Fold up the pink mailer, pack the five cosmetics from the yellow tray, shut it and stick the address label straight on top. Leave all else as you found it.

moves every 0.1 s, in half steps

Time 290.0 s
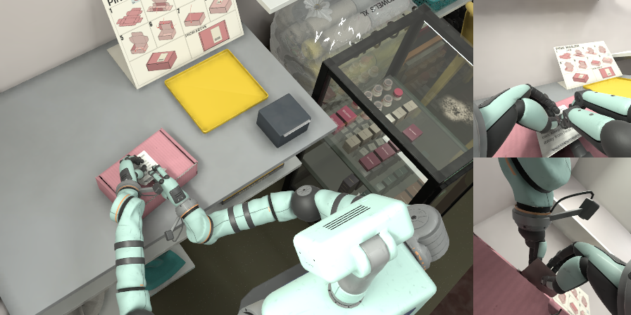C560 R470847427440542568476409535011t512528604i517551605m503553604e570823398 L461851437536573558562528426006t514468604i518451605m504449605e470836322

Rt501494501 Lt501483493i499511495m500506498
Lt502484493i499510496m500507499
R499498502
R502498501 Lt503489495
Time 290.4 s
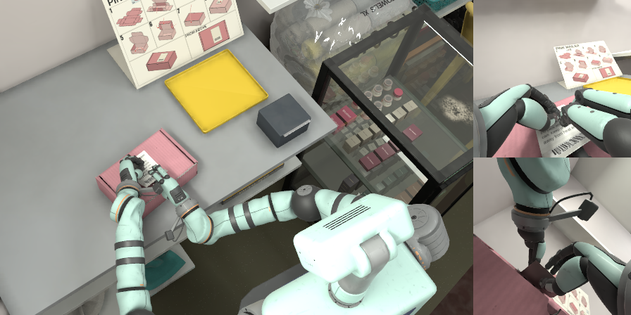C560 R470847427440542568476409535017t512523604i518553605m503553605e570823399 L461851437536573558562528426000t512460601i517455604m505449604e470836322

R506498495 Lt501511503i501496501m499502502
R509498492t501499500
R513496485t501501500 Lt501510503
R519494481t500503499 Lm498502503
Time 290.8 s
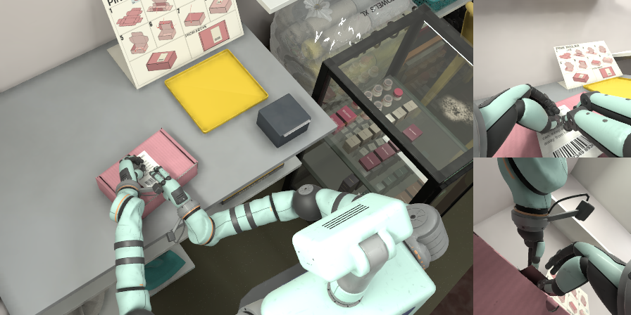C560 R472848426440542568476410535021t513519605i518553605m503553605e572824399 L460851437536573558562528426003t513468603i517451605m505452603e470836322

R519494481t501505499 Lt500504501
R515496484t499506499 Lt499503501m498497504
R510496488t499506499 Lm498493505
Rt499506499 Lm498490506
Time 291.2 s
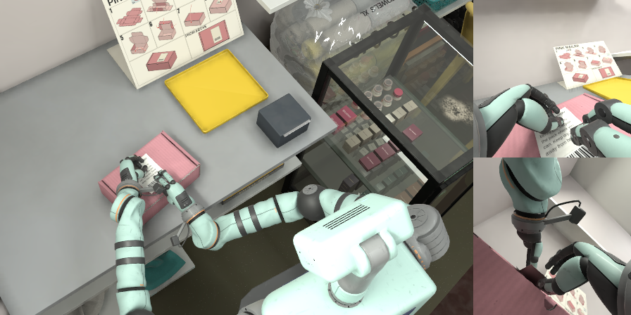C560 R474847423440542568477409535019t514522605i518553605m503553605e575826400 L461851437536573557562527426003t513470604i518451605m504458602e470836322

Rt499506498 Lm498489507
Rt499506498 Lm498487507
R503496497 Lm498485507
R506496494t498505499 Lt498502501m498484508
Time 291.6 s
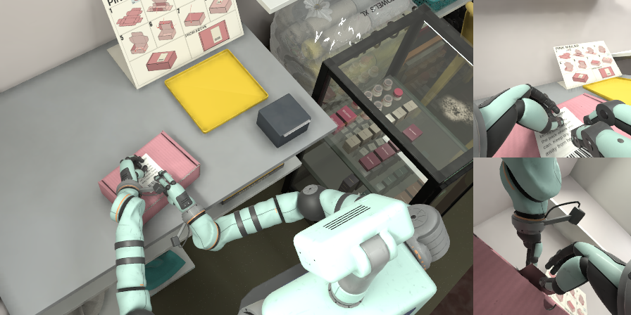C560 R475847423440542568477409535016t514524604i518553605m503553605e575826400 L461851436537573557562527426003t513470604i518451605m503458602e470836322

R512496489e508502509 Lm498482508
R515496484 Lm498481508
R521496479 Lm498479508
R522494477t498506498 Lm498479508
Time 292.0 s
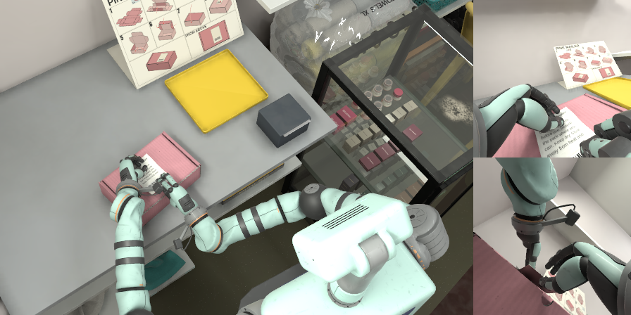C560 R476848421440542568477409535016t513524605i518553605m503553605e577827402 L461850436537573557562527426005t513470605i518451605m503455603e470836322

R516494482 Lt498502500m498482507
R510494486 Lt498501499m498484506
Rt499505498 Lt497501499
Rt500501499 Lm498486505
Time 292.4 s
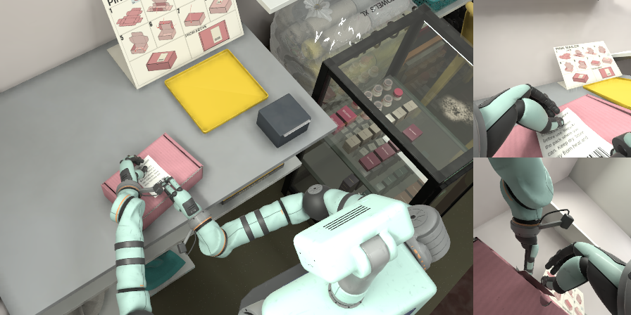C560 R479847418440542568477409535012t512529604i518553605m503553605e579828402 L461850436536573558562528426009t513471604i518451605m504448606e470836322

Rt501497501
Rt501496501 Lm498489504
Lm497490504
R498502508 Lm497491504
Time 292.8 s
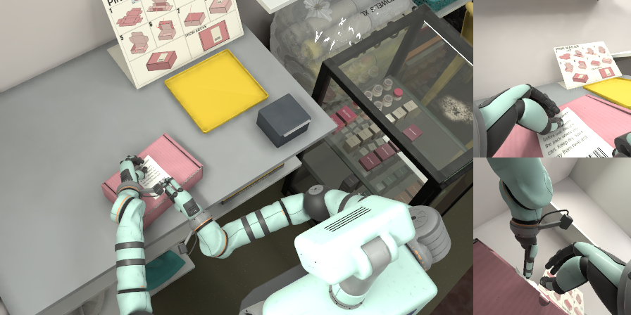C560 R479847418440542568477409535014t512526604i518553605m503553605e579828402 L461850436536573558562528426009t512471604i518451605m504447606e470836322

R495504509
R495504509 Lm498492504
R496502505
Lt499500501m498493504
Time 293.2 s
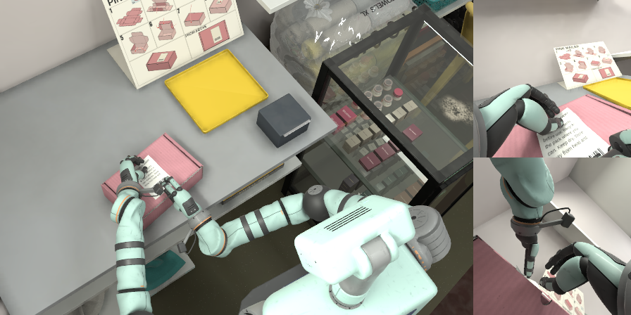C560 R479847419440542568477409535015t512525604i518553605m503553605e578828402 L461850436536573558562528426009t512471604i518451605m503448606e470836322

hold
Lm498494503
R505498506 L500520506
R522488505 L500512506t500501500m498495502
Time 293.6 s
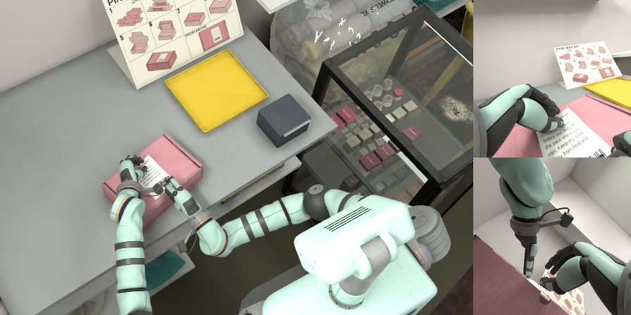C560 R479847419440542568477409535015t512525604i518553605m503553605e579828402 L461850436536573558562528426008t512470605i518451605m503448606e470836322

R539478510498498499500t500495500i500505500m500505500 L501504504t499505500i500497500m498491502
R558470528497492497500t500490500i500510500m500510500e564486564 L501494503t500508500i500495500m498488502
R574464546496486492500t500485500i500515500m500515500e582466586 L503486499497498497500
R582458559497482491500t500487500i500513500m500513500e597446593 L506480494495496496500t500506500m500496500
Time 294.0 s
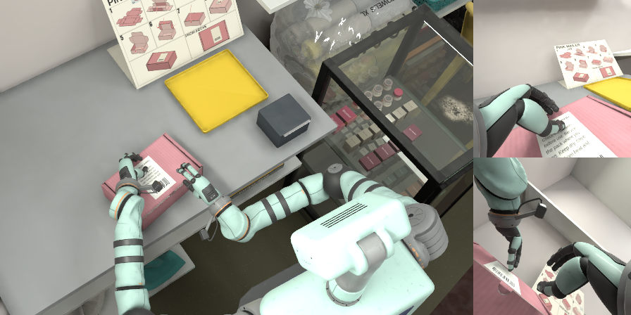C560 R490842425437546563471411536032t512517604i518562605m503562605e593825415 L461849437537574556562525426021t512476605i518447605m502439608e470836322

R587458565497478489500e602430588 L510478488493494496500t500501500m502505498
R588456567495476488500e606412577 L510480488492494493500t500499499m502507497
R582460565495478488500e601406560 L507486490494494494500t500498500
R568466559495482488500e584414541 L504488493497496497500
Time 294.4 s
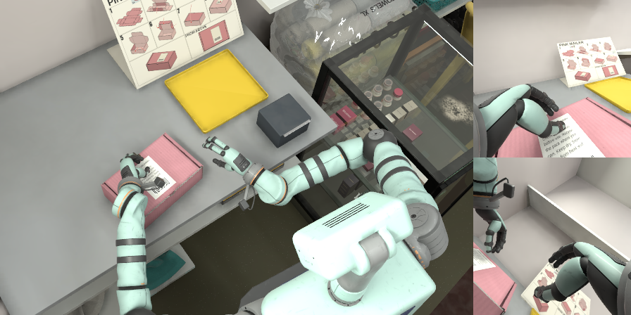C560 R510833440432555549456416533048t512509604i518570605m503570605e615807432 L462846434537575554567518428019t512477604i518446605m503444605e470836322

R550476543497486491500e562436523 L503494497497498497500
R526484523e532466510 L501496498m500501500
Re508490502 L501498498500500500500
hold
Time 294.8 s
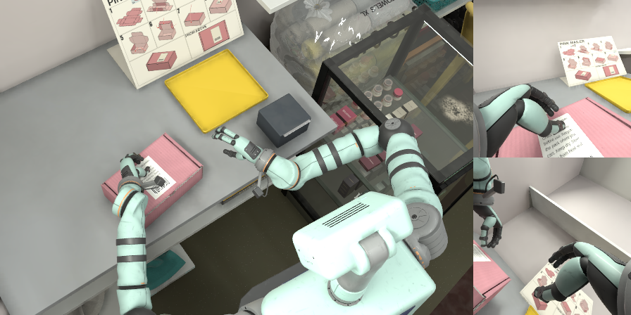C560 R515831445432557545452418531049t512509604i518570605m503570605e624799435 L462845434538575554567517428018t512476605i518446605m503445605e470836322

R501498498
hold
R503498499
R503496497
R504496493
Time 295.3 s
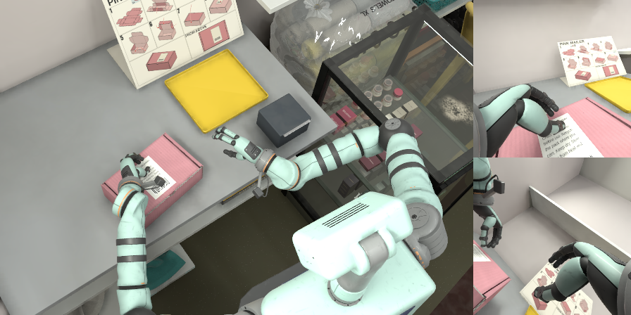C560 R515830444432557546452418531049t512509604i518570605m503570605e624799435 L462845434538575554567517428018t512476605i518446605m503445605e470836322

R504496493
hold
hold
L504498495
L524502476505500506500
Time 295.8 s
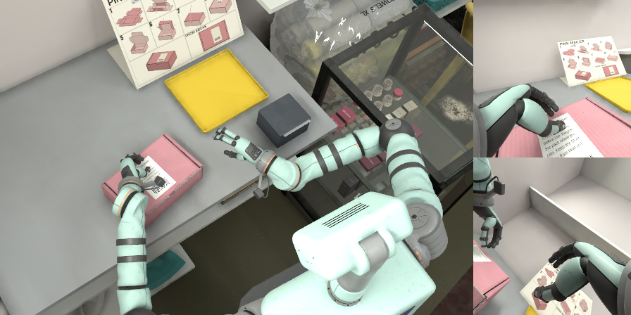C560 R516830444432557546452418532049t512509604i518570605m503570605e624799435 L463846434538575554567517428018t512476605i518446605m503445605e471836322

L545504457508500509500
L553508450506500506500
L550514453
L532522472
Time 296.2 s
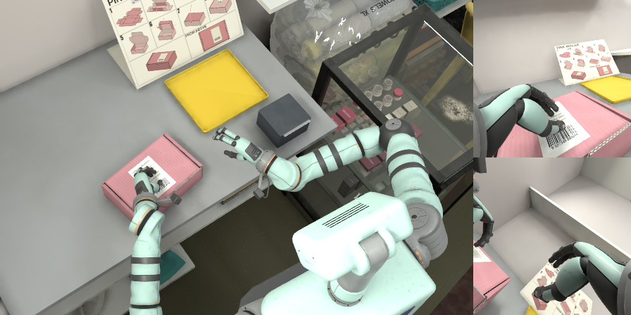C560 R516830444432557546452418531049t512509604i518570605m503570605e624799435 L471847425534575557567523429018t512476605i518446605m503445605e477843312

L511526491
L501516498
hold
L500490500
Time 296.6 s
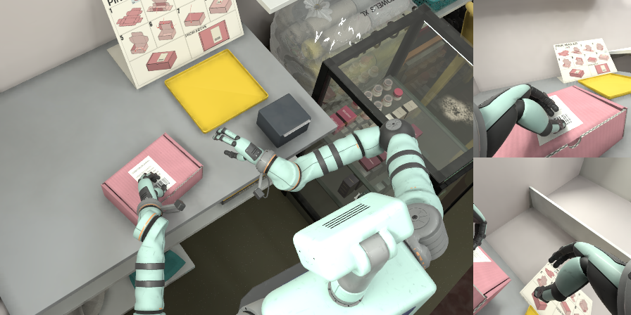C560 R516830444432557546452418531049t512509604i518570605m503570605e624799435 L474851423535575557567523429017t514475605i518446605m504445605e479844310

L503478503t498501500
L517478518
L530492530
L525510522
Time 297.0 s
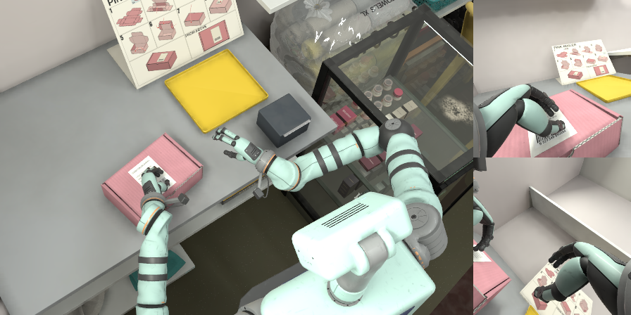C560 R516830444432557546452418531049t512509604i518570605m503570605e624799435 L477849427535575557567523429018t512476605i518446605m503445605e480844315

L511520505
L503514497
hold
L498490499
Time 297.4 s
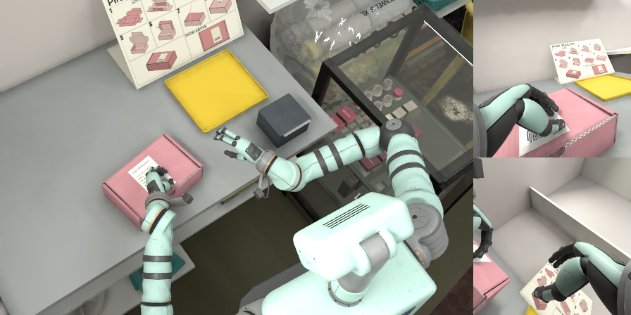C560 R516830444432557546452418531049t512509604i518570605m503570605e624799435 L479851428535575557567523429017t514474604i518446605m504445605e482845315

L495476503
L479472521
L461478538
L452492546
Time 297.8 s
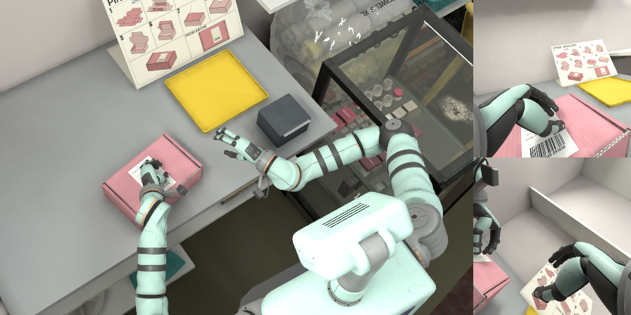C560 R516830444432557546452418532049t512509604i518570605m503570605e624799435 L474847433535575556567523429018t512476605i518446605m503445605e478842320

L453506544
L471518527
L492522506
L501514498
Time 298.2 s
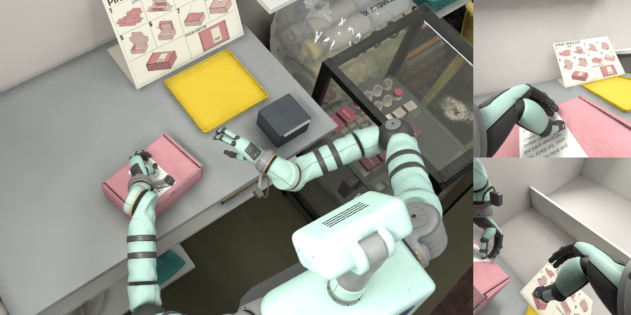C560 R516831444432557546452418532049t512509604i518570605m503570605e624799435 L467850439535575556566523429018t512476605i518446605m503445605e475838325

L503504497
L503490499t499502500
L497478497
L483474480
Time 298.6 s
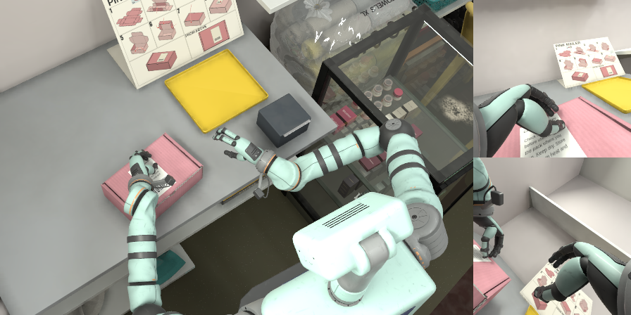C560 R516831444432557546452418532049t512509604i518570605m503570605e624799435 L467849439535575557567523429018t513476604i518446605m503445605e475838325

L468480461
L462494455
L463506457
L477518474
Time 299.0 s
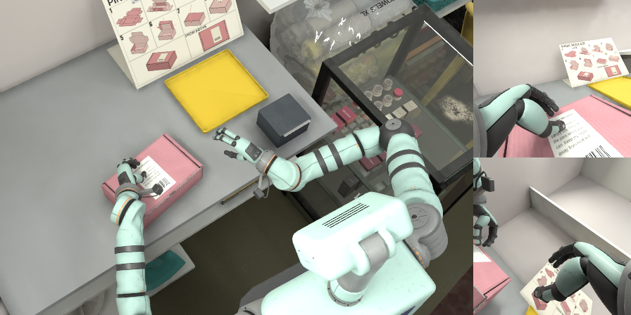C560 R516830444432557546452418531049t512509604i518570605m503570605e624799435 L459848430534575557567523429019t513477604i518446605m503445605e470837317

L494524492
L503516499
Lt499500500
L502490501
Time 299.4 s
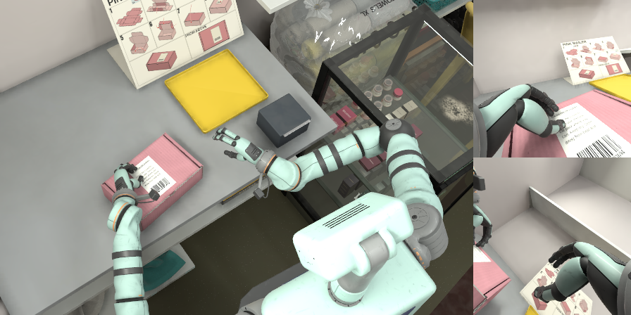C560 R516830444432557546452418531049t512509604i518570605m503570605e624799435 L458851429535575557567523429018t514475604i518446605m504445605e470837316

L505476497
L524474478
L543482457
L551494449
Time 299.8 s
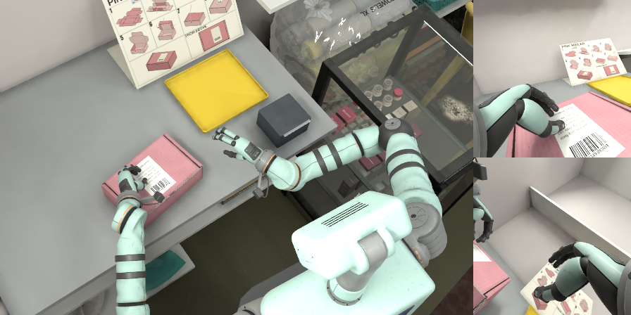C560 R515831444432557545452418532049t512509604i518570605m503570605e624799435 L461847426534575557567523429018t513476604i518446605m503445605e471839312

L551508451
L532520470
L511524491
L500516500
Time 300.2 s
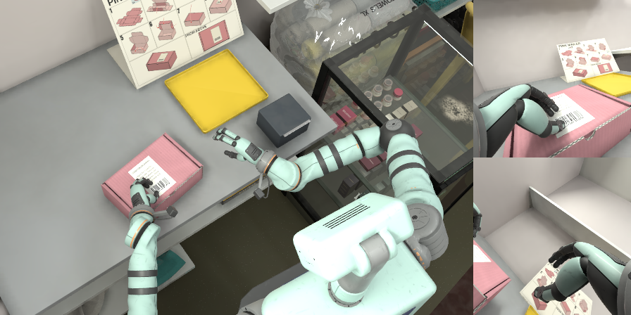C560 R516830444432557546452418531049t512509604i518570605m503570605e624799435 L469851418534575557567523429018t513476604i518446605m503445605e476843305

L500506500
hold
hold
hold
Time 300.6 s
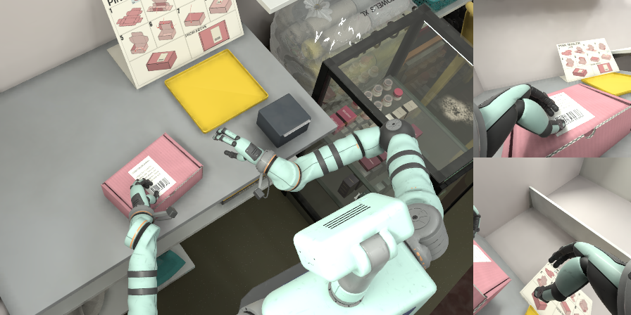C560 R516830444432557546452418531049t512509604i518570605m503570605e624799435 L469851418535575557567523429017t514475604i518446605m504445605e476843305

L500488500t498502501
L503476505
L508472528
L514480550t500499500
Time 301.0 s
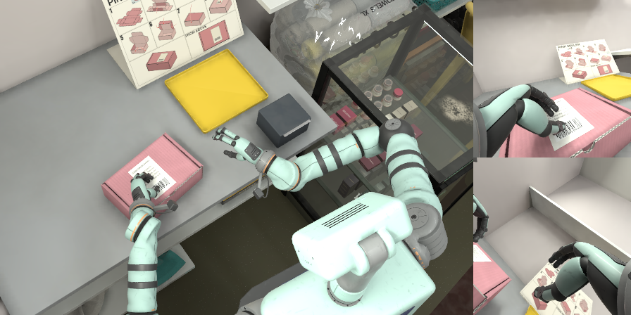C560 R515830444432557546452418531049t512509604i518570605m503570605e624799435 L470847423535575557567523429019t512477605i518446605m503445605e475843309

L518494562
L519506560
L510516536
L503522509
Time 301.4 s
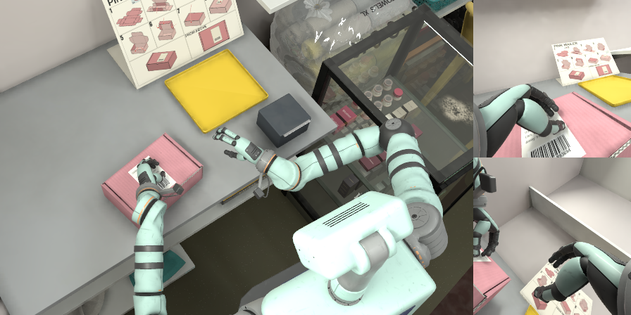C560 R516831444432557546452418532049t512509604i518570605m503570605e624799435 L473850433535575556567523429018t512476605i518446605m503445605e478842320

R501496496 L501514498
L501504496
L501490498t499502500
L497478495t498503500
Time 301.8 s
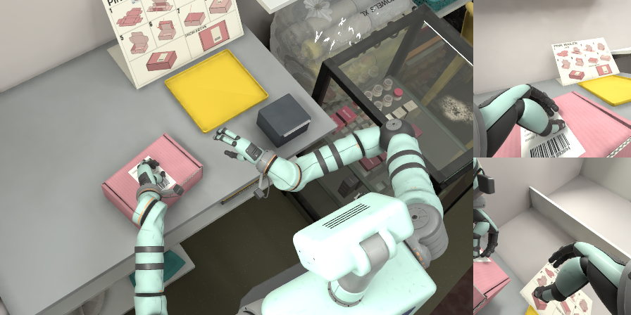C560 R516830444432557546452418531049t512509604i518570605m503570605e624799435 L473850433535575557567523429018t513475605i518446605m504445605e478842320

L483480480t499502500
L471492466
L477510472t500499500
L493520489
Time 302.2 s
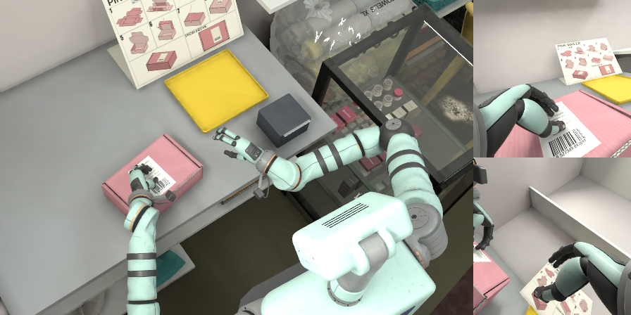C560 R516830444432557546452418531049t512509604i518570605m503570605e624799435 L468850428535575557567523429018t512476605i518446605m503445605e475841315

L501516498
L503504499
L502490501t499501500
L499478497t498502500
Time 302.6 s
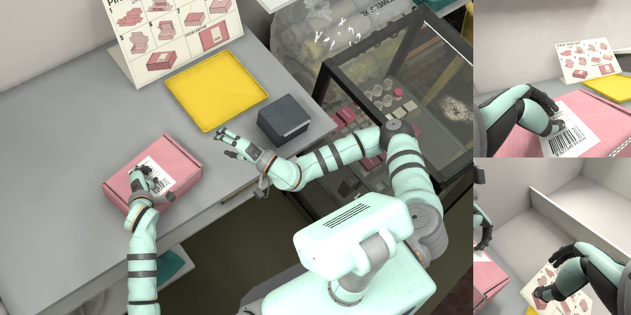C560 R516830444432557546452418531049t512509604i518570605m503570605e624799435 L468850428535575557567523429017t513475604i518446605m504445605e476842315

L483480480t499501500
L471492466
L479510473
L493520489
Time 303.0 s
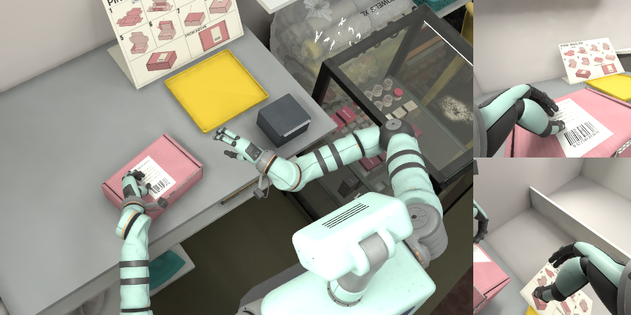C560 R516830444432557546452418531049t512509604i518570605m503570605e624799435 L463850423535575557567523429018t512476604i518446605m503445605e473840311

L501516498
L502504501
L502490501
L502478501
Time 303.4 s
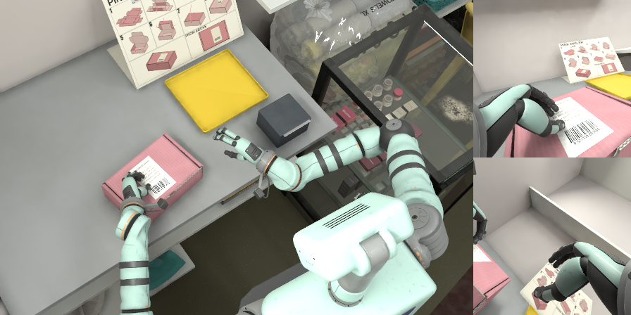C560 R516830444432557546452418531049t512509604i518570605m503570605e624799435 L463850423535575557567523429017t513475604i518446605m504445605e473840310

L502478501
hold
hold
hold
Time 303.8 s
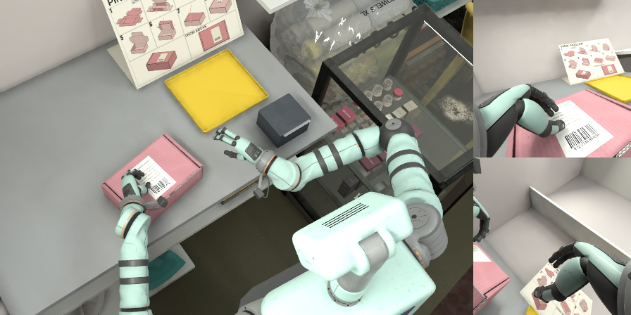C560 R516830444432557546452418531049t512509604i518570605m503570605e624799435 L464848423535575557567523429018t512476604i518446605m503445605e472840311

L499484491
L498472480t500503500i500497500m500497500
L498460460495500503500t500509500i500491500m500491500
L497452441491500508500t500514500i500486500m500486500
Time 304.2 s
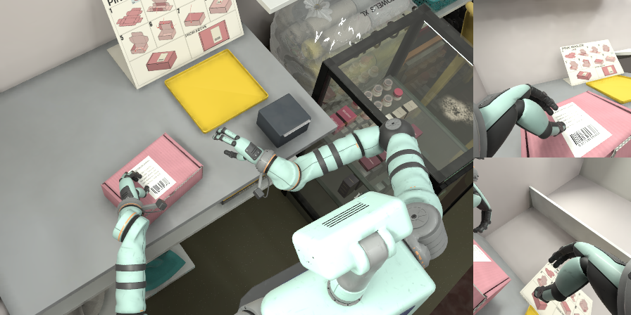C560 R516830444432557546452418531049t512509604i518570605m503570605e624799435 L463842417533577555566522429027t512480604i518441605m503440605e470839307

L498450426491500510500t500515500i500485500m500485500
L499450416488502511500
L499452414486502512500
L500454418486500510500
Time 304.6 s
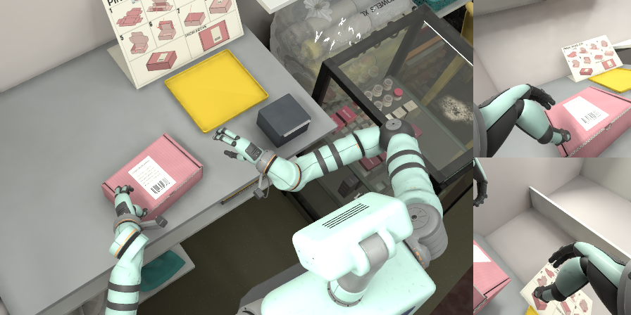C560 R516830444432557546452418531049t512509604i518570605m503570605e624799435 L462833401527583549565522427052t512492604i518428605m503428605e464833295

L501464437491500510500
L501474456494502506500
L503486476495502503500
L502494492
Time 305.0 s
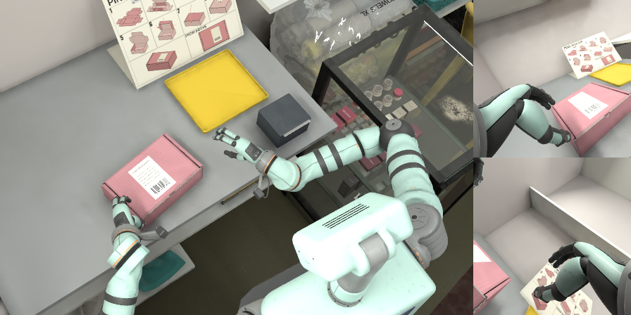C560 R516830444432557546452418531049t512509604i518570605m503570605e624799435 L462828391523587544563521426053t512493604i518428605m503428605e460827287

hold
hold
L503496499
hold
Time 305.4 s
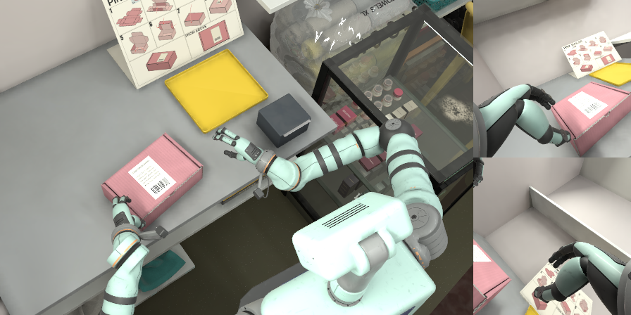C560 R516830444432557546452418531049t512509604i518570605m503570605e624799435 L462828391523587544563521425053t512493604i518428605m503428605e460827287

hold
hold
hold
hold
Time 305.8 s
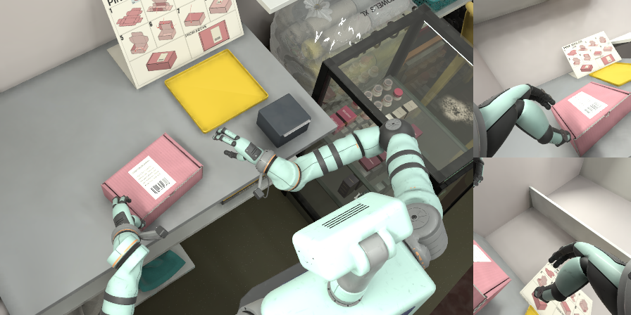C560 R516830444432557546452418531049t512509604i518570605m503570605e624799435 L462828391523587544563521425053t512493604i518428605m503428605e460827287

done
